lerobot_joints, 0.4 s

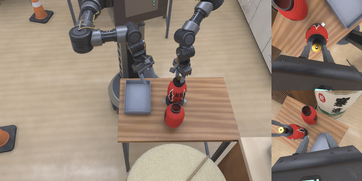R joints 97 28 -93 117 -76 -22 -23, 556 -128 1053, 47 18 -87, 35 -94 0, 56. L joints 110 1 -129 84 -53 23 -88, 564 65 987, 0 0 -100, -99 -13 0, 38. Torso joints 788. Base. Camera 1258 -458 2032, -55 20 -81, 36 93 -1
{"right_j1.pos": 97.1, "right_j2.pos": 28.2, "right_j3.pos": -92.8, "right_j4.pos": 117.4, "right_j5.pos": -76.0, "right_j6.pos": -22.1, "right_j7.pos": -23.2, "right_grip.pos": 51, "left_j1.pos": 109.6, "left_j2.pos": 0.5, "left_j3.pos": -128.7, "left_j4.pos": 84.4, "left_j5.pos": -53.2, "left_j6.pos": 22.8, "left_j7.pos": -87.6, "left_grip.pos": 35, "t1.pos": 788.4, "forward.pos": 0.0, "left.pos": 0.0, "turn_left.pos": 0.0}

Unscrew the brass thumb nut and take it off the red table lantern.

{"right_j1.pos": 97.1, "right_j2.pos": 28.2, "right_j3.pos": -92.8, "right_j4.pos": 117.4, "right_j5.pos": -76.0, "right_j6.pos": -22.1, "right_j7.pos": -23.2, "right_grip.pos": 51, "left_j1.pos": 109.7, "left_j2.pos": 0.5, "left_j3.pos": -128.8, "left_j4.pos": 84.4, "left_j5.pos": -53.1, "left_j6.pos": 22.9, "left_j7.pos": -88.3, "left_grip.pos": 0, "t1.pos": 788.4, "forward.pos": 0.0, "left.pos": 0.0, "turn_left.pos": 0.0}
